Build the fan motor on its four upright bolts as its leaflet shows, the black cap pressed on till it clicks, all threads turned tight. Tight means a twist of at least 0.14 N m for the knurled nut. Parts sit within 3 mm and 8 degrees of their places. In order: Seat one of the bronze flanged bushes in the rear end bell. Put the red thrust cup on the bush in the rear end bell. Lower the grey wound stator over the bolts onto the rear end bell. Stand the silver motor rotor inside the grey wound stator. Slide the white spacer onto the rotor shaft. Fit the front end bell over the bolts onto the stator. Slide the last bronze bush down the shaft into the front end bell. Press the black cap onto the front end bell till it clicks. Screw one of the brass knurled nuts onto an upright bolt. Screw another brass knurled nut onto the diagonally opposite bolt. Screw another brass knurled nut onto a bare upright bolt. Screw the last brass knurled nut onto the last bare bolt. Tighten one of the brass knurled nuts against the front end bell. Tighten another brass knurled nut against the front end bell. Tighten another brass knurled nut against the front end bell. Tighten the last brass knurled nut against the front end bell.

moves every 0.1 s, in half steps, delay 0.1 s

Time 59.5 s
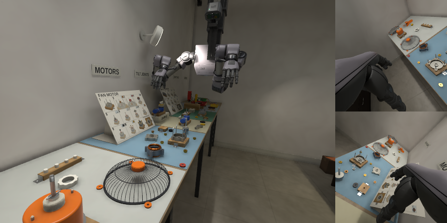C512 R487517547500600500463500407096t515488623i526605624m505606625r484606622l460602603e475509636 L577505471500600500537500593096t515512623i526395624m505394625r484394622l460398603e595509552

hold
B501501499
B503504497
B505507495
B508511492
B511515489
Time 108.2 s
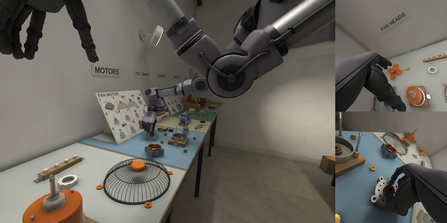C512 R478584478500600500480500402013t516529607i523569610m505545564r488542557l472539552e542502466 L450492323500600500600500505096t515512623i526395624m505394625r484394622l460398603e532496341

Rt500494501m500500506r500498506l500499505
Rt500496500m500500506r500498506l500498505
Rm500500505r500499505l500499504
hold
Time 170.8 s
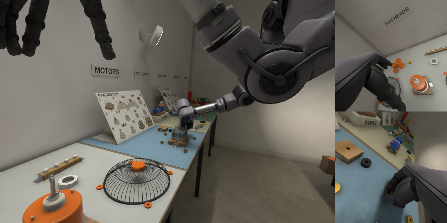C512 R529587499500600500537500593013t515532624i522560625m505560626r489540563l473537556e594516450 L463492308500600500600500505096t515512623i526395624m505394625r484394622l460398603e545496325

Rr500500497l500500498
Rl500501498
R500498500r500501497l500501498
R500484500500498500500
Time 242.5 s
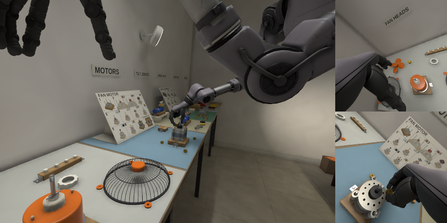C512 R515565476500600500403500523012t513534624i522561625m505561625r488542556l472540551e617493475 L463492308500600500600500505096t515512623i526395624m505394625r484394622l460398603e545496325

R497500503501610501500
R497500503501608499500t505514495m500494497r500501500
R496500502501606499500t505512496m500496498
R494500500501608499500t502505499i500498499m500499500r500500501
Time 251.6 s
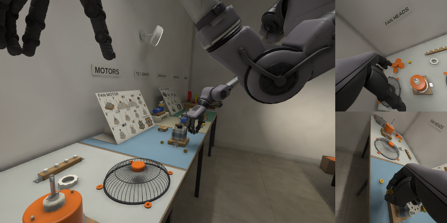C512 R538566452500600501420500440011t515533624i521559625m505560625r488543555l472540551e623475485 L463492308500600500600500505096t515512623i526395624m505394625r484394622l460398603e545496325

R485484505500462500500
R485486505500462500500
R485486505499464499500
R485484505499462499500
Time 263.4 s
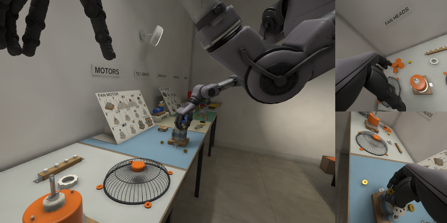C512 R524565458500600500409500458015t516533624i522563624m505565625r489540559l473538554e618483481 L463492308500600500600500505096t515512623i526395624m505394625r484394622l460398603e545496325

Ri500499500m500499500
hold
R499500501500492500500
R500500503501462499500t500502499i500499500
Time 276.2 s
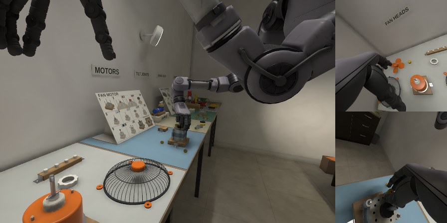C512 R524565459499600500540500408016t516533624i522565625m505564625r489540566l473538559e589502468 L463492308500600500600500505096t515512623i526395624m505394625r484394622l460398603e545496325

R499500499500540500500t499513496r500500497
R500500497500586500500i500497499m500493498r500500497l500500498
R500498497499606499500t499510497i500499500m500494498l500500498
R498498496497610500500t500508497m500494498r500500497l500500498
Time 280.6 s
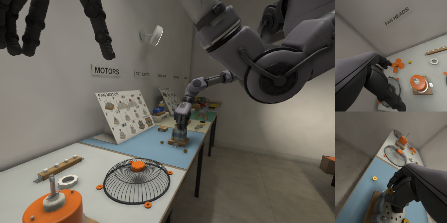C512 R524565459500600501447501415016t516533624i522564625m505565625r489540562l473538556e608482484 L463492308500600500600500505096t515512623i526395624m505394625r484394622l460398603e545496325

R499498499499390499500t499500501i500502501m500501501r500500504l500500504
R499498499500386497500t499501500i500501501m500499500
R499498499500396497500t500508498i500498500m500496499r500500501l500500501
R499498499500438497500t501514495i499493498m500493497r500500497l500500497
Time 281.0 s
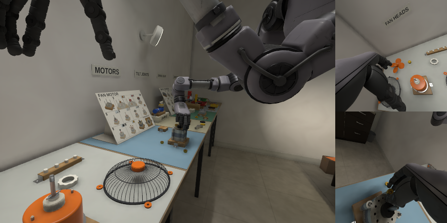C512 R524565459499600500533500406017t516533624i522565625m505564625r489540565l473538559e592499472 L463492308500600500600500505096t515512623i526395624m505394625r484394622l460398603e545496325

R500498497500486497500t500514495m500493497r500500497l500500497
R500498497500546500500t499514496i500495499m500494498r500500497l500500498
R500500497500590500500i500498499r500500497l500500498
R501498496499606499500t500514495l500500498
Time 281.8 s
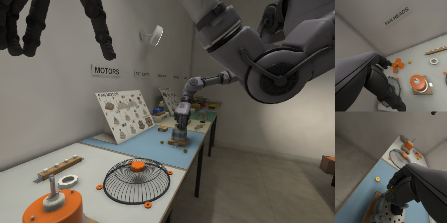C512 R524565458501600501458501409011t516536624i522560624m505563625r488541558l473538554e605485483 L463492308500600500600500505096t515512623i526395624m505394625r484394622l460398603e545496325

R497498500499584501500t500499500i500501500m500499500r500499502l500499501
R496498499499576501500m500501500
R496498502500546503500t500499500
R499500501500512503500t500499500i500501500m500501500
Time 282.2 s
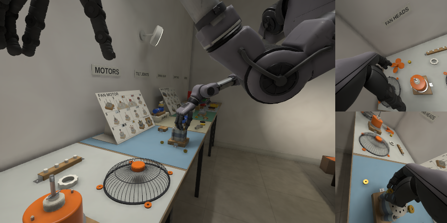C512 R524564458501600500410500456014t516534624i522562624m505565625r489540559l473537554e617482483 L463492308500600500600500505096t515512623i526395624m505394625r484394622l460398603e545496325

R497500503501470501500m500501500
R500502503501438499500i500501500
R499500504500420500500
R500498503500410500500m500499500
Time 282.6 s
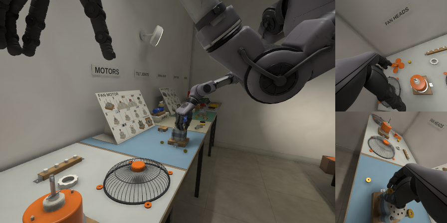C512 R524565458500600501425501434017t516533624i522564624m505566625r489540559l473537554e614480484 L463492308500600500600500505096t515512623i526395624m505394625r484394622l460398603e545496325

R500496500499402499500
R500498497499396499500
R500498497499390499500t499500501i500502501m500498500r500500507l500500506
R499498499499388499500t499501500i500502501l500500505
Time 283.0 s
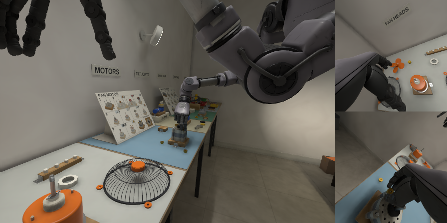C512 R524565459499600501489501401016t516533624i522564624m505565625r489540559l473537554e602489480 L463492308500600500600500505096t515512623i526395624m505394625r484394622l460398603e545496325

R497498500499392499500t500507498i500498500m500496499r500500504l500500503
R497498497500428497500t501514495i499493498m500493497r500500497l500501498
R498498496500476497500t500515495i499493498m500492497r500500497
R500498497499536499500r500500497l500500498
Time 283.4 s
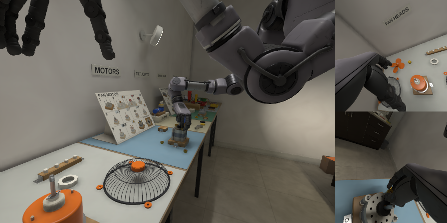C512 R524565459499600500548500412013t517535624i522562625m505562625r489540564l473538558e587504466 L463492308500600500600500505096t515512623i526395624m505394625r484394622l460398603e545496325

R500498497499582499500r500500497l500500498
R501498496499604499500l500500498
R498498496500610500500r500501497l500500498
R499498499499608501500r500501497l500501498
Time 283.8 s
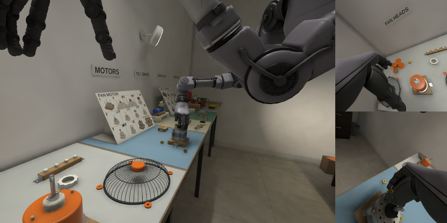C512 R524565459501600501489501401011t516536624i522560624m505563625r489540560l473538555e597495476 L463492308500600500600500505096t515512623i526395624m505394625r484394622l460398603e545496325

R499500499500600503500t500512496l500501498
R497500500500592503500t500506499i500499500m500496499r500499500l500500499
R496500499500586503500t500499500i500499500m500499500r500499502l500499501
R496498499499578501500t500499500i500500499m500500499
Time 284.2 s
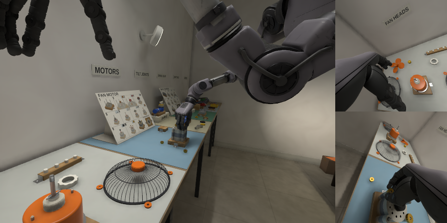C512 R524565458501600500426501433012t516536624i522561624m505564626r488541558l473538553e611479485 L463492308500600500600500505096t515512623i526395624m505394625r484394622l460398603e545496325

R497498500500554503500t500499500i500501500m500501500
R499498501500522503500i500501500
R497500503t500499499i500501500m500501500
Ri500501500
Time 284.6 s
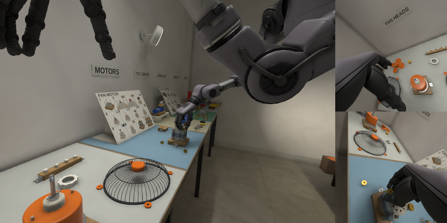C512 R524564458500600500409500459016t516533624i522562624m505565626r489540559l473538554e619483481 L463492308500600500600500505096t515512623i526395624m505394625r484394622l460398603e545496325

R500500500500498500500m500500499
R501500501500474500500m500499500
R500502503501442499500
R499500504501424499500t500499500r500500501l500500501
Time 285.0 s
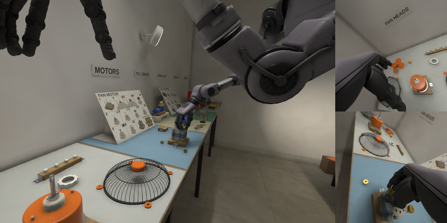C512 R524565458500600500415500447017t516533623i522563624m505565625r489540559l473538554e617482483 L463492308500600500600500505096t515512623i526395624m505394625r484394622l460398603e545496325

R499498501500412500500i500499500
R500498500499406499500
R500498497497396500500
R500498497497390500500t499498501i500502501m500499500r500500505l500500504
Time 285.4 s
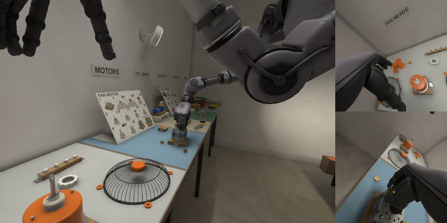C512 R524565459500600501456501410018t516532623i522564625m505565625r489540560l473538555e606484483 L463492308500600500600500505096t515512623i526395624m505394625r484394622l460398603e545496325

R500498500499386499500t499501501m500495500r500500506
R500498500501388499500t499503501l500500504
R499498499501420499500t500501500i500499500m500499500
R499500499500464497500t500505498i500496499m500498498r500500499l500500499
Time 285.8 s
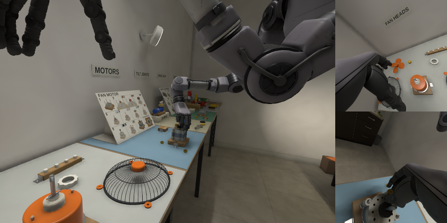C512 R524564459498600500543500410016t516532625i522566626m505562626r489540566l473538559e590501469 L463492308500600500600500505096t515512623i526395624m505394625r484394622l460398603e545496325

R500502500500524497500t499511496i499493498m500496497r500500497l500500497
R499502499501576499500t500512495i499493498m500494497
R501500499499604499500t500514496i500494499m500494498r500500497l500500498
R503500497497612500500t501512496m500492497r500500497l500500498
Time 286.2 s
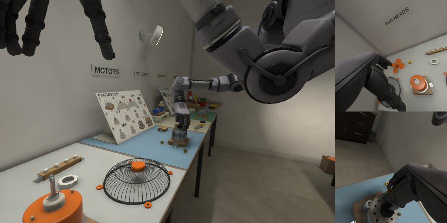C512 R524565459500600501515501401012t516535623i522561624m505562625r489540563l473538557e592500471 L463492308500600500600500505096t515512623i526395624m505394625r484394622l460398603e545496325

R500500497499610501500l500500498
R500500500500604500500r500500497l500500498
R500500500499596501500t501506498i500497499m500496499r500500499l500500499
R500500500499588501500t500501500i500499500m500499500r500500501l500500501
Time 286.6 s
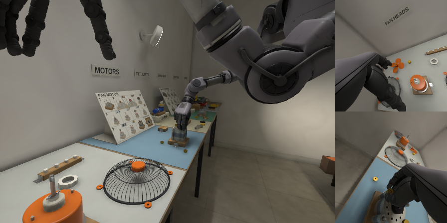C512 R524565458501600501441501419011t516535623i522561625m505562625r489540560l473538554e607482484 L463492308500600500600500505096t515512623i526395624m505394625r484394622l460398603e545496325

R500500500499582501500t499499500i500500499m500501500
R499500499500560503500i500501500
Rt500499500m500501500
R499500501501486501500t500499500i500501500
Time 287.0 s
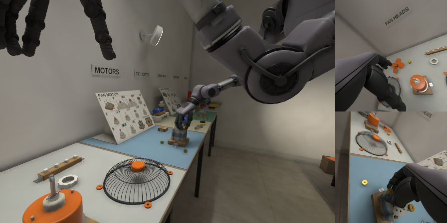C512 R524565458500600499410500456015t516533624i522562625m505564625r489540561l473538556e618483482 L463492308500600500600500505096t515512623i526395624m505394625r484394622l460398603e545496325

R500500503500448500500
R500500503500428500500
R500500503500414500500
R500498500500404500500
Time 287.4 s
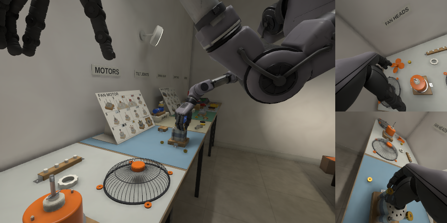C512 R524565458500600500426500433017t516532624i522564625m505564625r489540561l473538556e612479485 L463492308500600500600500505096t515512623i526395624m505394625r484394622l460398603e545496325

R500496500499398499500
R500498500499392499500m500500499
R500500500500388500500t499501501i500501501m500499500r500500505l500500504
R499500499501388499500t500501500i500501500m500498499
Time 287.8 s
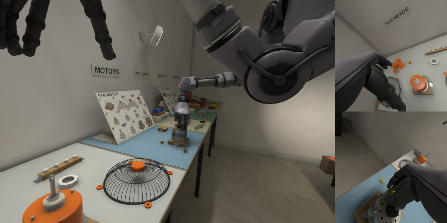C512 R524565459499600500502500400017t516532624i522563625m505564625r489540561l473538556e599492478 L463492308500600500600500505096t515512623i526395624m505394625r484394622l460398603e545496325

R499498499500414497500t500506498i500498499m500496499r500500502l500500501
R499498499500456497500t500511496i500494498m500493497r500500497l500500497
R499500499501510499500t499513496i499494499m500493498r500500497l500500497
R497500497501566499500r500500497l500500498
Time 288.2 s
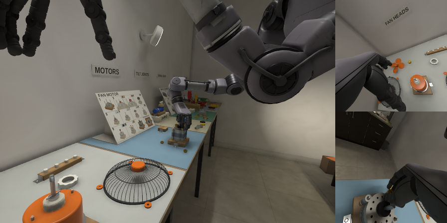C512 R524565459499600500547500412012t517534624i522560624m505562624r489540563l473538557e587504466 L463492308500600500600500505096t515512623i526395624m505394625r484394622l460398603e545496325

R500500497499600499500r500500497l500500498
R500498497499612499500t500512496i500496499m500493498l500500498
R500498497497610500500m500492497r500500497l500500498
R499500499499604501500t500512496r500501497l500501498
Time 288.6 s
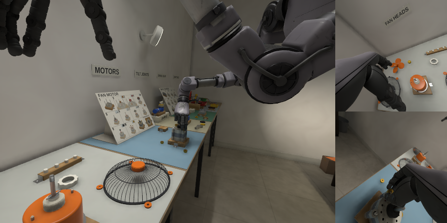C512 R524565458501600501477501403011t517535624i522560624m505562625r489540560l473538554e600492478 L463492308500600500600500505096t515512623i526395624m505394625r484394622l460398603e545496325

R499502501501596501500t500508497i500498499m500495498r500500499l500500499
R499500501501590501500t500502500i500499500m500499500r500500501l500500501
R499500501500580503500t500499500i500501500m500501500r500499502
R497500500500562503500t500499500
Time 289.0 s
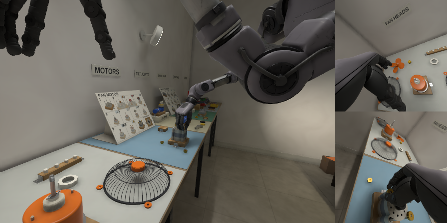C512 R524565458501600500424501435012t517535624i522560624m505563625r489540559l473538553e612479485 L463492308500600500600500505096t515512623i526395624m505394625r484394622l460398603e545496325

R499500501500534503500t500499500i500501500m500501500r500500501
R499500501501496501500t500499500i500501500
R500500503501456499500t500499500i500501500m500501500
R499500504501430499500
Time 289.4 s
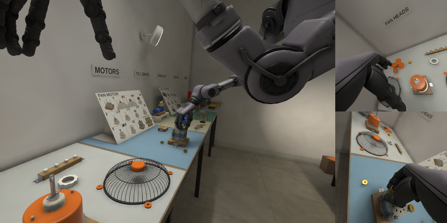C512 R524565458500600500413500451015t517533624i522562625m505564625r489540560l473538554e618483482 L463492308500600500600500505096t515512623i526395624m505394625r484394622l460398603e545496325

R499500504500418500500
R501500501500406500500m500499500
R501498499497400500500
R501496499497394500500i500498499
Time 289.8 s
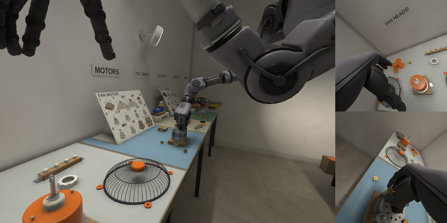C512 R524565459499600501459501409017t517532624i522564625m505565625r489540560l473538554e607483484 L463492308500600500600500505096t515512623i526395624m505394625r484394622l460398603e545496325

R499498499499390499500t498501501i500502501r500500506l500500505
R499500499501384499500t498501499i500501500m500498499
R499498499500404497500t499507498i500498500m500495498r500500503l500500502
R499496499500446497500t500512496i499494498m500493497r500500497l500500498
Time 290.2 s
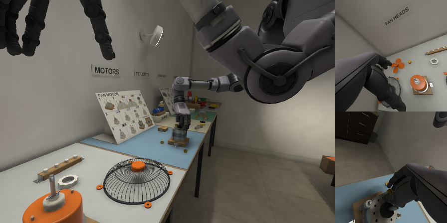C512 R524565459498600500536500407016t516533624i522564625m505563625r489540565l473538559e592500471 L463492308500600500600500505096t515512623i526395624m505394625r484394622l460398603e545496325

R499498499501498499500t500513496i499493499m500493498r500500497
R499500499501556499500t499513496i500495499r500500497l500500498
R500500497499594499500r500500497l500500498
R500498497497608500500t499513496m500493498l500500498
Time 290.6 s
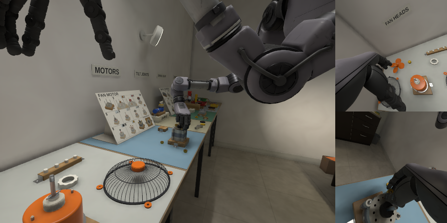C512 R524565459500600501523501403011t517535624i522559624m505562625r489540562l473538556e591501470 L463492308500600500600500505096t515512623i526395624m505394625r484394622l460398603e545496325

R499498499499610501500t500513496m500492497r500500497l500500498
R499500499500606500500r500501497l500501498
R497500500500598500500t500509497m500494498r500500498
R497500500500590503500t500503499i500499500m500498499r500500501l500500501
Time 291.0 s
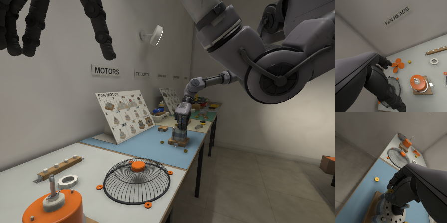C512 R524565458501600501446501416011t516536624i522560624m505563625r488541558l473538553e606484483 L463492308500600500600500505096t515512623i526395624m505394625r484394622l460398603e545496325

R499500501500582503500t500499500i500499500m500501500
R497498500500570503500i500501500r500500502
R499500501500540503500t499499500
R499500501t499499500i500501500m500501500
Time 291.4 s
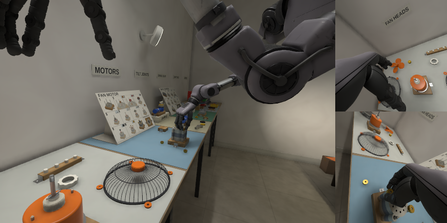C512 R524565458501600500412500453014t517534624i522561625m505564625r489540559l473538555e617482482 L463492308500600500600500505096t515512623i526395624m505394625r484394622l460398603e545496325

Rt500499500i500501500m500502500
Rt500499500
R500500500500490500500i500501499m500499500
R500502503500462500500m500499500
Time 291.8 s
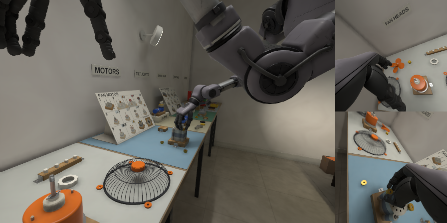C512 R524565458500600500409500458017t516532624i522563625m505566625r489540560l473538555e619484481 L463492308500600500600500505096t515512623i526395624m505394625r484394622l460398603e545496325

R500502503501434499500
R500498503501420499500t500498500i500500501r500500501l500500501
R500498500500410500500
R500498500497402500500
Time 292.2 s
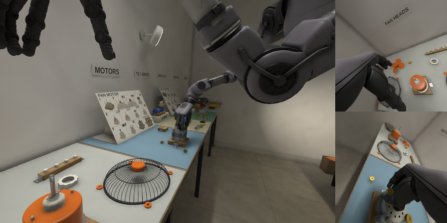C512 R524565459500600501440501420018t516531624i522564625m505565625r489540560l473538555e610480485 L463492308500600500600500505096t515512623i526395624m505394625r484394622l460398603e545496325

R500498497499394499500
R500498497499390499500t499501500i500501500m500498500r500500505l500499504
R500498500500388497500t499504500i500501500m500495500
R499498499500398497500t499504499i500498500m500498499
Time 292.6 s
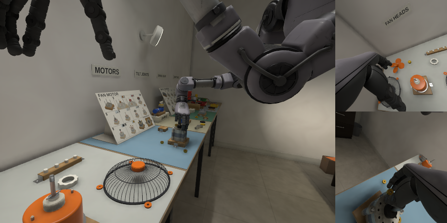C512 R524565459498600500515500401018t516531624i522564625m505564626r489540563l473537558e597495476 L463492308500600500600500505096t515512623i526395624m505394625r484394622l460398603e545496325

R499498499500438497500t500508498i500494499m500496498r500500499l500501499
R499500499501488499500t500512496i499492498m500495497r500500497l500500497
R499500499501546499500t499513496
R500500497500590497500t499513496i500495499m500493498r500500497l500500498
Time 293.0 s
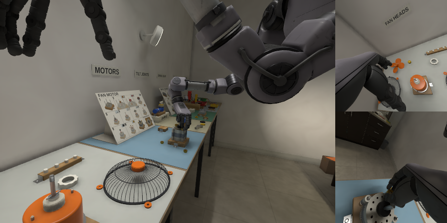C512 R524565459499600500543501410011t517534624i522559624m505562624r489540563l473538557e587504466 L463492308500600500600500505096t515512623i526395624m505394625r484394622l460398603e545496325

R500500497499610499500r500500497l500500498
R499500499499610501500t501512496l500500498
R499500499499608501500m500492497r500501497l500500498
R499500501500600503500t501510497i500496499m500493498
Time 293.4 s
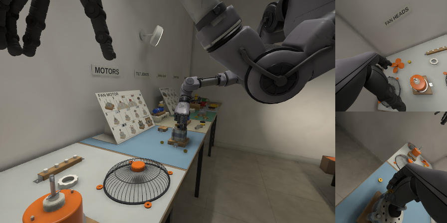C512 R524565458501600501467501406011t516535624i522559625m505562625r489540560l473537555e602489480 L463492308500600500600500505096t515512623i526395624m505394625r484394622l460398603e545496325

R499500501500594503500t500504499i500498499m500497499r500500499
R499500501500584503500t499500500i500499500m500500499r500499502l500500501
R497500500499574501500t499499500i500500499m500501500
R499500501500546503500t499499500
